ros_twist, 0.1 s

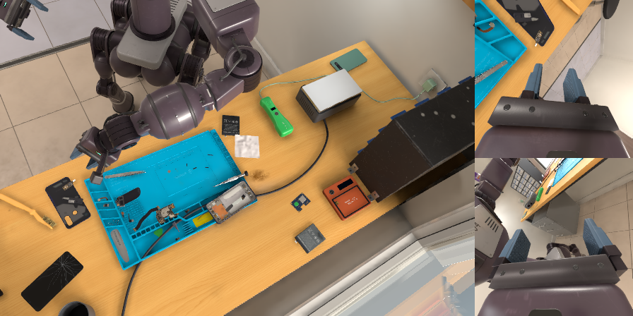R 428 -224 138, 27 95 -15, 72 -30 -62, 94. L 817 117 141, 26 -63 -73, -8 -77 64, 39. Camera 1156 505 1077, -45 1 -89, -25 96 13

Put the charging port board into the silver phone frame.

right_twist: {linear: {x: 0.000, y: 0.000, z: 0.000}, angular: {x: 0.00, y: 0.00, z: 0.00}}
right_gripper: {position: 0.094}
left_twist: {linear: {x: 0.050, y: -0.103, z: -0.097}, angular: {x: 0.82, y: -0.66, z: -0.53}}
left_gripper: {position: 0.039}
